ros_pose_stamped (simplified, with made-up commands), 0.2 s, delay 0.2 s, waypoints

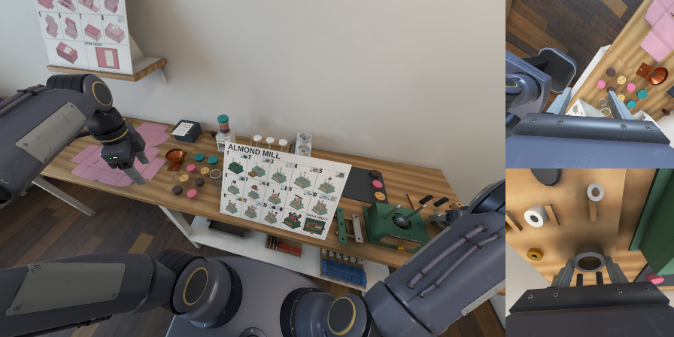R 475 -615 46, 42 0 -91, 1 100 0, 59. L 273 407 281, 0 -1 -100, 87 50 -1, 70. Base. Camera 47 17 658, 63 16 -76, 24 -97 0
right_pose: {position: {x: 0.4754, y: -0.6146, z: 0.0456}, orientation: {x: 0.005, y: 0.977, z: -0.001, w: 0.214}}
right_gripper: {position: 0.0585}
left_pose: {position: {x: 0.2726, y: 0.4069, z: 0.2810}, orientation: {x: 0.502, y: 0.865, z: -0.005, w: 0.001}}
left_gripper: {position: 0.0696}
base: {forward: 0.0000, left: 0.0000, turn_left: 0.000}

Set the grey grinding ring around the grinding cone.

right_pose: {position: {x: 0.4532, y: -0.5459, z: 0.1841}, orientation: {x: 0.008, y: 0.977, z: -0.001, w: 0.213}}
right_gripper: {position: 0.0485}
left_pose: {position: {x: 0.2719, y: 0.4080, z: 0.2808}, orientation: {x: 0.502, y: 0.865, z: -0.003, w: 0.005}}
base: {forward: 0.0001, left: 0.0004, turn_left: 0.000}
